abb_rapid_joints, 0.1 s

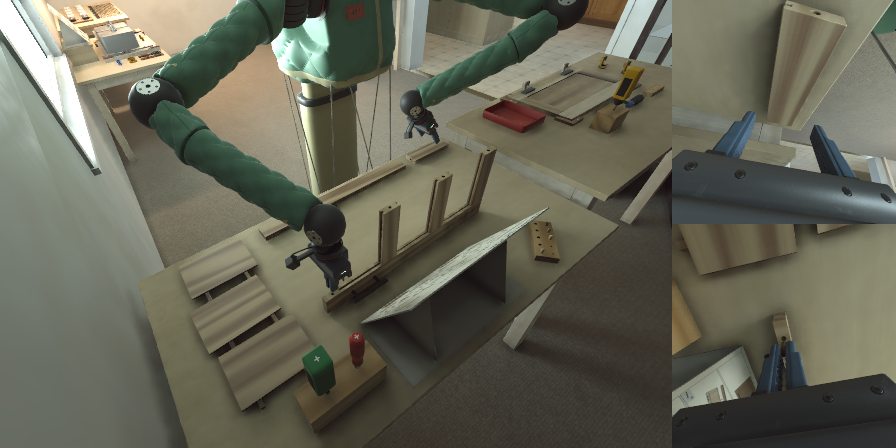R joints 60 68 -80 92 78 -72 -67, 726 -566 95, 0 0 -100, -100 -3 0, 6. L joints 85 21 -136 134 68 -90 -149, 357 157 78, 0 55 -84, -100 0 0, 71. Torso joints 830. Base. Camera 1168 -803 782, -62 37 -69, 57 82 -7
T_ROB_R: MoveAbsJ [59.9,67.9,-80.4,91.9,77.8,-72.2,-66.5], vmax, fine, tool0;
T_ROB_R: g_MoveTo 6.2;
T_ROB_L: MoveAbsJ [84.8,20.9,-135.5,134.1,68.0,-90.0,-148.8], vmax, fine, tool0;
T_ROB_L: g_MoveTo 70.6;
Set_torso [830.2];
Set_base [0.0,0.0,0.0];

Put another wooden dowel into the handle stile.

T_ROB_R: MoveAbsJ [59.7,67.8,-80.4,91.7,77.7,-72.0,-66.6], vmax, fine, tool0;
T_ROB_R: g_MoveTo 0.0;
